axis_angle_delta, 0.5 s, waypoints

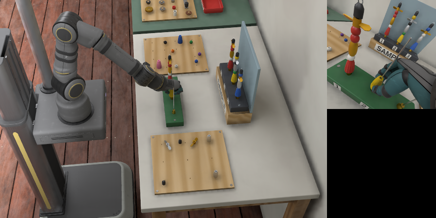R 459 7 60, 0 34 -94, 100 0 0, 16, tips 12 23 105, 20 52 105, 5 52 106. Base. Camera 360 -1191 1286, 3 67 -74, 100 -8 -3

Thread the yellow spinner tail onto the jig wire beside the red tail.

position: 0.0 0.0 1.6; rotation: 0.08 0.76 0.65 0.1; gripper: 3.1; thumb: 0.0 -0.8 0.0; index: 0.0 0.9 0.0; middle: 0.0 1.0 0.0
base: 0.0 0.0 0.0
